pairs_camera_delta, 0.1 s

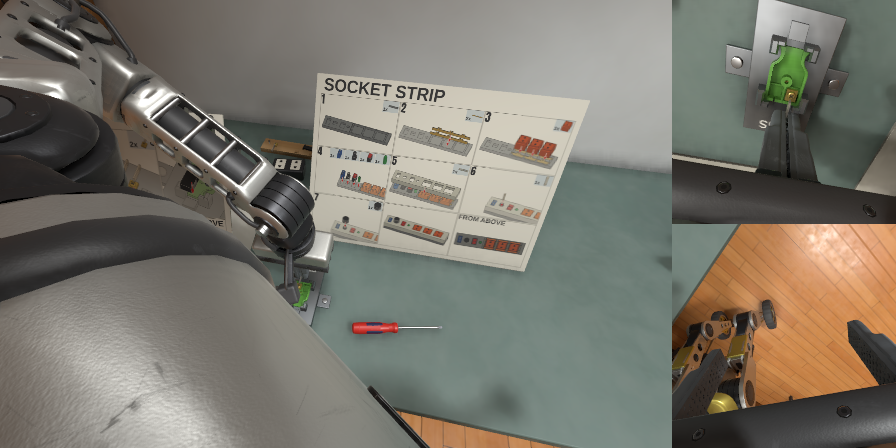R 411 247 49, 0 61 80, 70 57 -43, 110. L -60 83 560, 2 50 87, -98 -16 12, 0. Base. Head 46 53. Camera 1330, 0 -61 -80

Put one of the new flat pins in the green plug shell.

R: position x=+0 y=+0 z=+0 | L: position x=+1 y=+0 z=+0 rotation rx=+0.0 ry=+0.1 rz=-0.1 grip=-1 | base forward=+0 left=+0 turn_left=+0.0
